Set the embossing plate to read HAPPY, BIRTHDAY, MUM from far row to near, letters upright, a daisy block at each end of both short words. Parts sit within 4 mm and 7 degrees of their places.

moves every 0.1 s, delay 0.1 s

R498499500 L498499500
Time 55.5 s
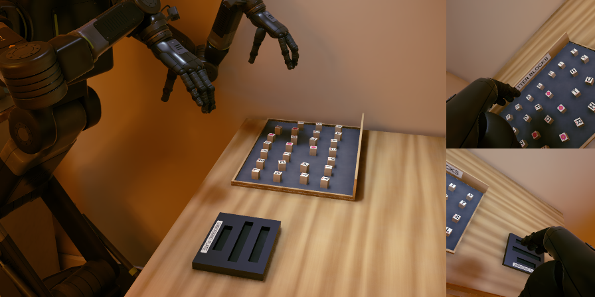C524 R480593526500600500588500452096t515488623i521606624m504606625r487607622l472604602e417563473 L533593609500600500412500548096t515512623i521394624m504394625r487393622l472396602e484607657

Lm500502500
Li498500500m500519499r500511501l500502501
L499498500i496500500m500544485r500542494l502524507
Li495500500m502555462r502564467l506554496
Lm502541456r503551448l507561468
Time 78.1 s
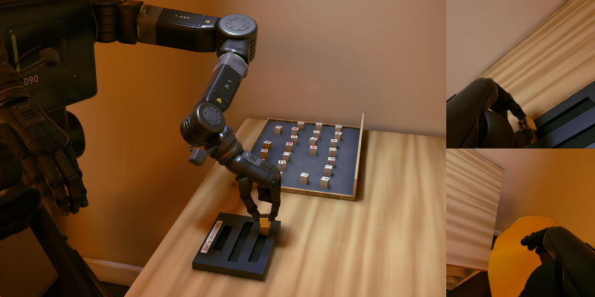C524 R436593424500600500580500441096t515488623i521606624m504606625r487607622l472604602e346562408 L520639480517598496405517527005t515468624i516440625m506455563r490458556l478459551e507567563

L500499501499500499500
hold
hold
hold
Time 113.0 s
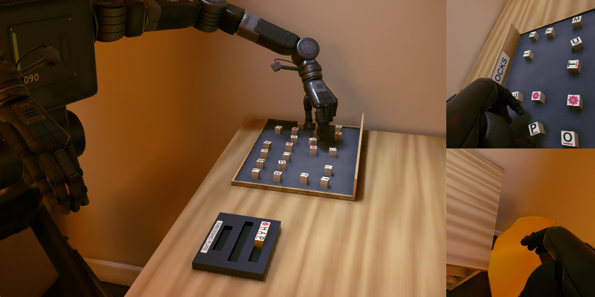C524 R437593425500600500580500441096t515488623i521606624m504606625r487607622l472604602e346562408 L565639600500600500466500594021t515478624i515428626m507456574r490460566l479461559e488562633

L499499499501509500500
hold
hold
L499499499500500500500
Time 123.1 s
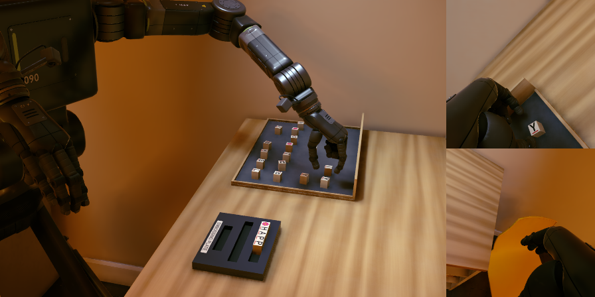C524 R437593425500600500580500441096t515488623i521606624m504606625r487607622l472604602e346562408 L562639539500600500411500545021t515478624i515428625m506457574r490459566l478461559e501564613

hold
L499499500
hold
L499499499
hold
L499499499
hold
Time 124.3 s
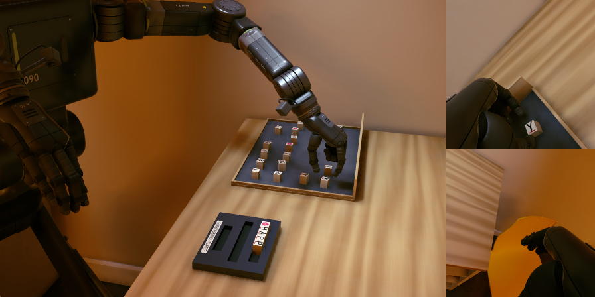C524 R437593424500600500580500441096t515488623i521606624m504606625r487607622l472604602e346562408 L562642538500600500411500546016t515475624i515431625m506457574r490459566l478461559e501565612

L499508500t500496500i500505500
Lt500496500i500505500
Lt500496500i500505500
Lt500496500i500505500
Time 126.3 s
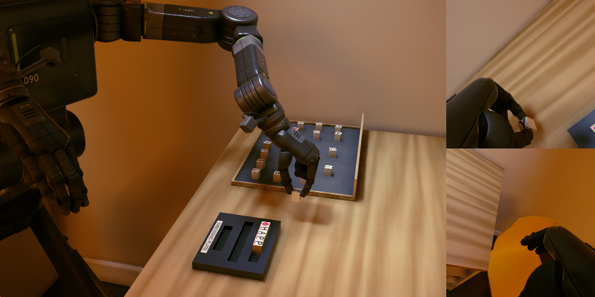C524 R437593424500600500580500441096t515488623i521606624m504606625r487607622l472604602e346562408 L538635499500600500407500536005t515468624i516440626m506456564r490459557l478459552e509566585

L467500448499496498500e496506446
L467502450499497496500e492507446
L468504452498497493500e488511448
L470507457497497490500e486511452
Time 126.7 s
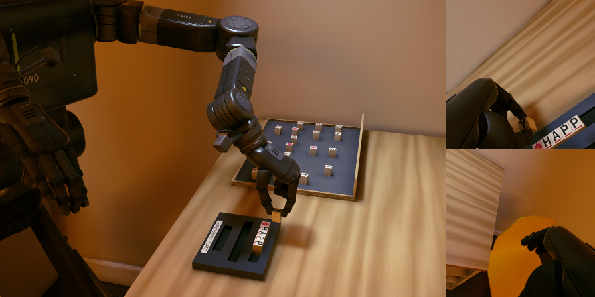C524 R437593424500600500580500441096t515488623i521606624m504606625r487607622l472604602e346562408 L525635479502600500405502531005t515468624i516440626m506455562r490458556l478458551e507569564

L476507466496497489500
L482506475496498489500
L490504488
hold
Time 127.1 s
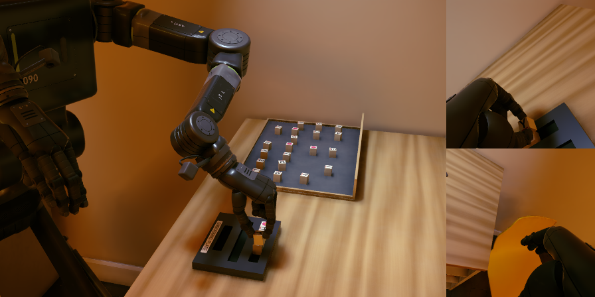C524 R436593424500600500580500441096t515488623i521606624m504606625r487607622l472604602e346562408 L516638464515599496405516527005t515468624i516440626m506455562r490458556l478458551e502573548

L500499501499500499500
hold
hold
hold
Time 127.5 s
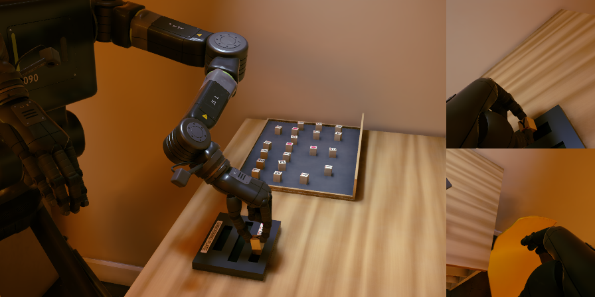C524 R437593424500600500581500441096t515488623i521606624m504606625r487607622l472604602e346562408 L515639463518598495406519527005t515468624i516440626m506455562r490458556l478458551e501574547

hold
hold
L500498502
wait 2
L500499502
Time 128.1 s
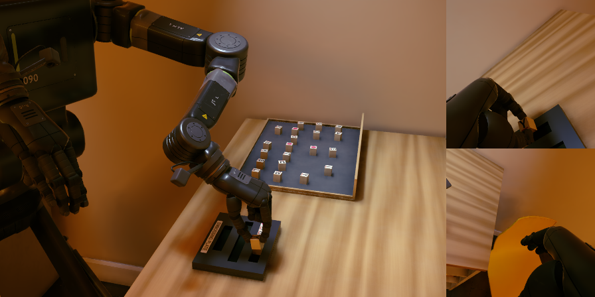C524 R437593424500600500580500441096t515488623i521606624m504606625r487607622l472604602e346562408 L515639463518598495406519527005t515468624i516440626m506455562r490458556l478458551e501574547

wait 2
L500506502500498500500
L499511503500496499500
L498513503t503484495r500499500
L498509503
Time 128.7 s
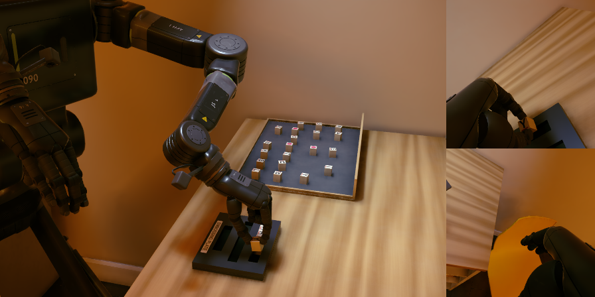C524 R437593424500600500580500441096t515488623i521606624m504606625r487607622l472604602e346562408 L515641464519598495405519525005t515468624i516440626m506455562r490458556l478458551e501576546

L498504503
L498501503500500501500
L499500502501500503500
L501501501502500506500
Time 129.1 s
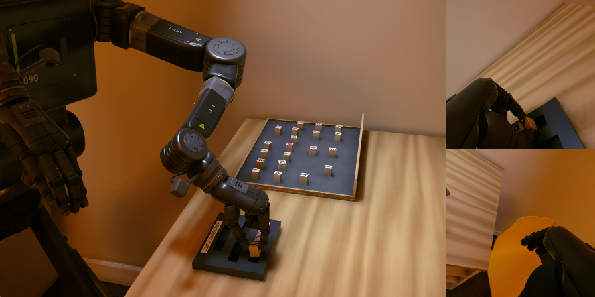C524 R437593424500600500580500441096t515488623i521606624m504606625r487607622l472604602e346562408 L515643464519598496405520524005t516468624i516440626m506455562r490457556l478458551e500577546

L503503501503500509500
L505504501503500512500e501496500
L504504501503500511500
L503502501502500508500
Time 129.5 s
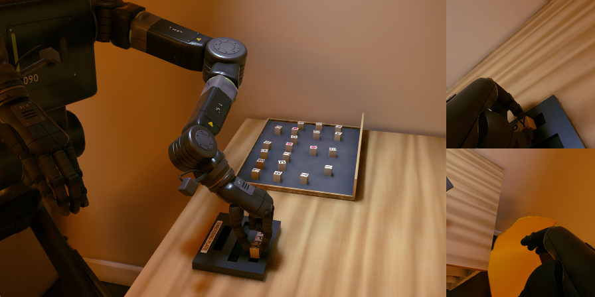C524 R437593424500600500581500441096t515488623i521606624m504606625r487607622l472604602e346562408 L515645464508600499403508524005t516467624i516440626m506455562r490457556l478458551e500577546

L501500501501500504500
L501500501500500502500
L500500501
hold
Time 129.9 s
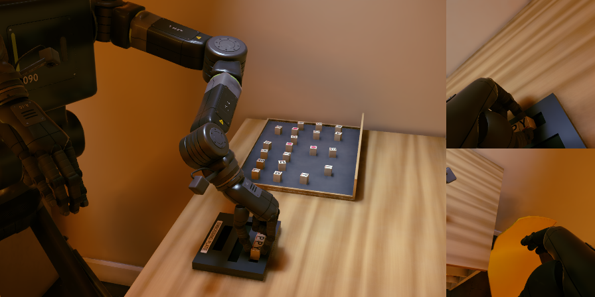C524 R437593424500600500580500441096t515488623i521606624m504606625r487607622l472604602e346562408 L516646464501600501403500524005t516467624i516440626m506455562r490457556l478458551e500576546

hold
L500501501t501492498i501508498
Lt500499500i500501500
Lt500501500i500499500
L499501502t500501500i500498500
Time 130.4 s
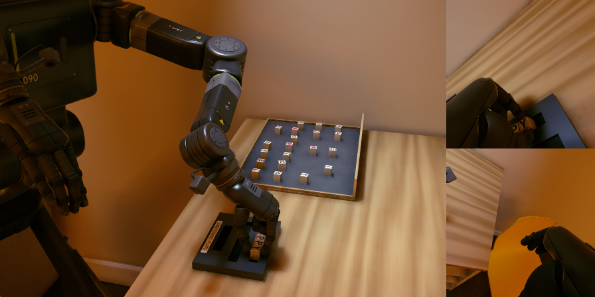C524 R436593424500600500580500441096t515488623i521606624m504606625r487607622l472604602e346562408 L516646464501600501403500524006t516469625i516440626m506455562r490457556l478458551e500576546

L498499502t501501500i500497500
L498496502t500502500i499496500
L498489502t500509499i499490499m500501504r500502503l500501503
L500483503i499489499r500503504
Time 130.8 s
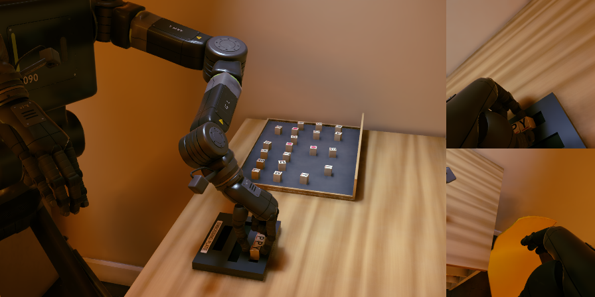C524 R437593424500600500580500441096t515488623i521606624m504606625r487607622l472604602e346562408 L515645464500600501403500524010t516471625i516436626m506455562r490457556l478458551e500576547

L502479509i500493500m500501508r500502507l501502506
L506479518t499502500m500500506l500501503
L511481530i500501500m500500506r500500504l500500503
L515484540m500500504l500500502e514487538
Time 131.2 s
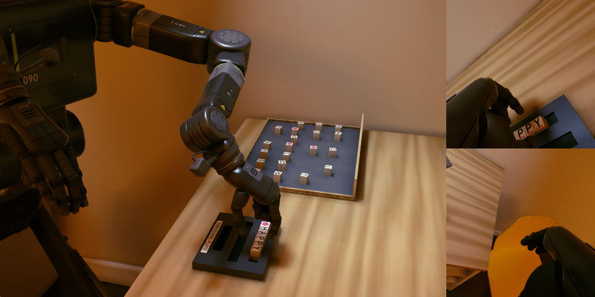C524 R437593424500600500580500441096t515488623i521606624m504606625r487607622l472604602e346562408 L516638468501600501403500524022t515478624i515427626m506456570r490460563l478460556e503573550

L518490549r500500502e513489545
L519495553r500500502e511490552
L520498556m500500501l501500501e507494554
L521499556e503496555
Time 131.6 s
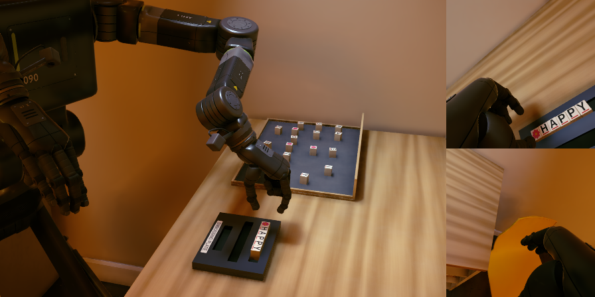C524 R437593424500600500581500441096t515488623i521606624m504606625r487607622l472604602e346562408 L524635487501600501403501524021t515478624i515428625m506457574r490460566l478460558e508569567

L521500557e500494556
L521500556l500501501
L520499556
L521498557500499500500
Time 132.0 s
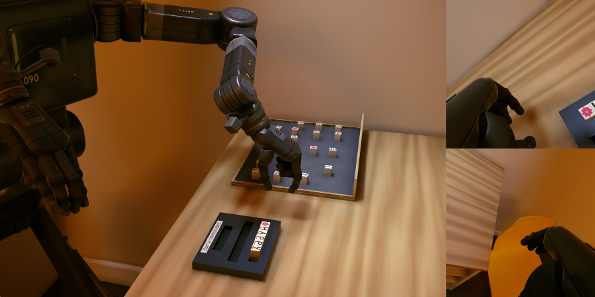C524 R437593424500600500580500441096t515488623i521606624m504606625r487607622l472604602e346562408 L532635508501600501403500524021t515478624i515428625m506457574r490460566l479461559e508567589

L521499557
L520499556e484492547
L520499556e481490547
L521499556e479492544
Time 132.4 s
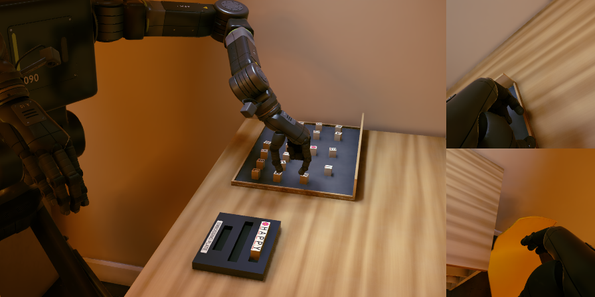C524 R437593424500600500580500441096t515488623i521606624m504606625r487607622l472604602e346562408 L540635530501600501403500524021t515478624i515428625m506457574r490460566l478461559e503565609

L520500555e478494540
L521500556e477494537
L521499556
L521499556499499501500
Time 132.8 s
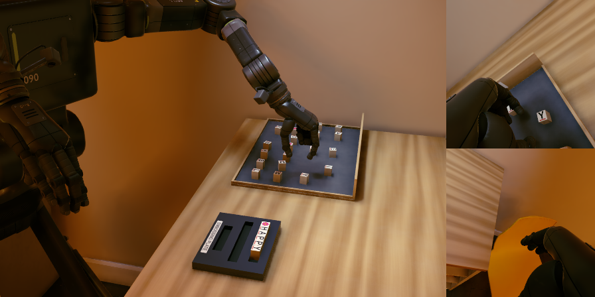C524 R437593424500600500580500441096t515488623i521606624m504606625r487607622l472604602e346562408 L548635551501600501403500524021t515478624i515428625m506457574r490460566l478461559e495562625

L520499555
L520500554
L519504552
L518509547
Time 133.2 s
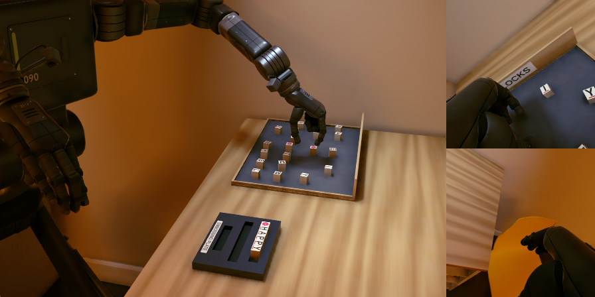C524 R437593425500600500580500441096t515488623i521606624m504606625r487607622l472604602e346562408 L556635573500600500403500523021t515478624i515428625m506457574r490460566l478461559e486560635

L515510538
L511507528
L505503515
hold
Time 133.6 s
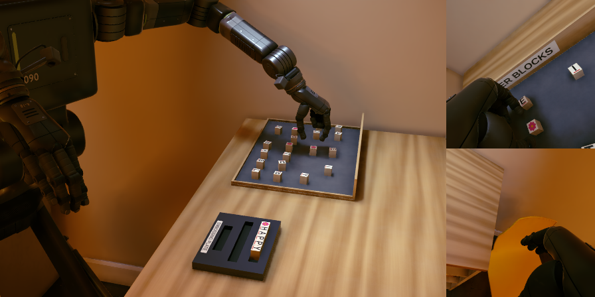C524 R437593425500600500580500441096t515488623i521606624m504606625r487607622l472604602e346562408 L562639587499600500403500523021t515478624i515428625m506457574r490460566l478461559e482560639

hold
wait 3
L500499498
L500499497
hold
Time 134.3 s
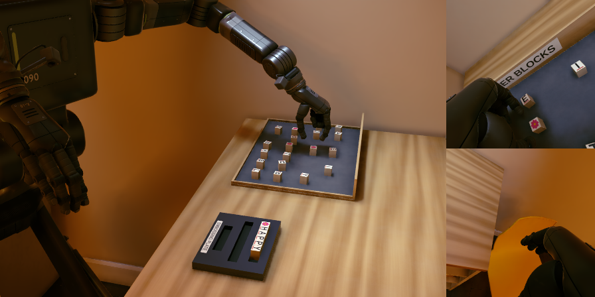C524 R437593425500600500580500441096t515488623i521606624m504606625r487607622l472604602e346562408 L562639587500600500403500523021t515478624i515428625m506457574r490460566l478461559e482560639

hold
hold
L501508497500501500500t500496500i500504500
L502516496500502500500
L501520496500502500500t500496500i500504500
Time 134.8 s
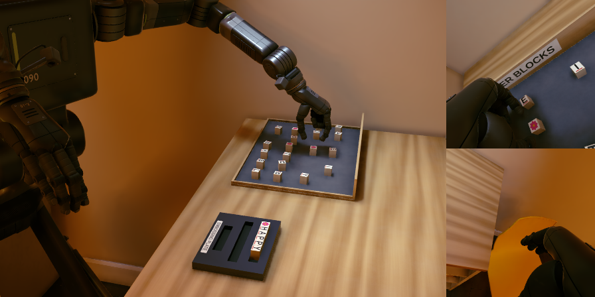C524 R437592425500600500580500441096t515488623i521606624m504606625r487607622l472604602e346562408 L562639587500600500403500523020t515478624i515429625m506457574r490460566l478461559e483560639

L500515498t500496500i500504500
L500508499i500504500
Lt500497500i500504500
Lt500497500i500504500
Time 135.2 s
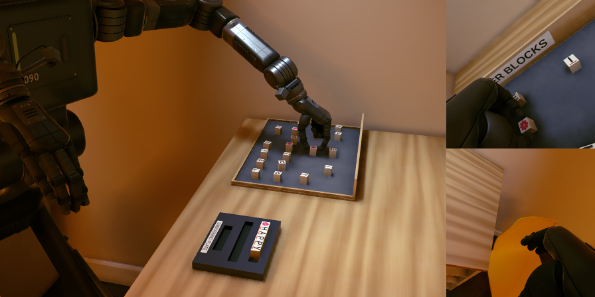C524 R437593425500600500580500441096t515488623i521606624m504606625r487607622l472604602e346562408 L562646586500600500403500525012t515472624i515434625m506457574r490460566l478461559e485561636

Lt500497500i500504500
Lt500497500i500505500
Lt500497500i500505500
L499495500t500501500i500501500
